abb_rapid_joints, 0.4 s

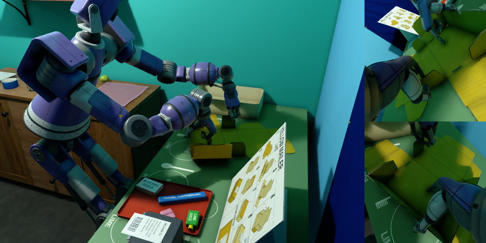R joints 76 2 -58 76 45 -87 34, 466 107 800, -48 -3 -88, 78 45 -44, 69, tips 15 -9 122, 15 107 123, 6 43 74, -10 40 66. L joints 68 38 -23 63 76 -77 -79, 590 300 811, 17 5 -98, -29 96 0, 10, tips 17 -30 106, 18 -65 107, 6 -44 73, -10 -40 66. Torso joints 413. Base. Camera 679 -955 1461, -23 85 -47, 97 25 -2
T_ROB_R: MoveAbsJ [75.7,1.6,-58.4,75.9,44.7,-86.9,33.6], vmax, fine, tool0;
T_ROB_R: g_MoveTo 69.2;
T_ROB_R: Set_thumb [15.0,-9.1,122.1];
T_ROB_R: Set_index [15.1,107.0,123.1];
T_ROB_R: Set_middle [6.3,43.2,74.2];
T_ROB_R: Set_ring [-9.9,40.1,65.7];
T_ROB_L: MoveAbsJ [67.8,37.6,-22.7,63.2,76.5,-76.5,-78.8], vmax, fine, tool0;
T_ROB_L: g_MoveTo 9.7;
T_ROB_L: Set_thumb [17.4,-29.6,106.2];
T_ROB_L: Set_index [17.5,-64.9,107.3];
T_ROB_L: Set_middle [6.5,-43.6,73.5];
T_ROB_L: Set_ring [-10.1,-40.2,66.2];
Set_torso [412.5];
Set_base [0.0,0.0,0.0];

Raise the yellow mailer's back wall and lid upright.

T_ROB_R: MoveAbsJ [75.9,0.6,-58.6,72.5,45.7,-87.2,32.1], vmax, fine, tool0;
T_ROB_R: g_MoveTo 69.7;
T_ROB_R: Set_thumb [12.6,-8.0,123.0];
T_ROB_R: Set_index [16.7,111.5,121.2];
T_ROB_R: Set_middle [6.3,43.5,73.6];
T_ROB_R: Set_ring [-9.9,40.5,65.2];
T_ROB_L: MoveAbsJ [68.1,37.4,-22.9,62.5,76.4,-76.6,-79.1], vmax, fine, tool0;
T_ROB_L: g_MoveTo 3.2;
T_ROB_L: Set_thumb [17.4,-34.6,106.2];
T_ROB_L: Set_index [17.5,-60.9,107.3];
T_ROB_L: Set_middle [6.4,-43.7,74.5];
T_ROB_L: Set_ring [-10.1,-40.2,66.6];
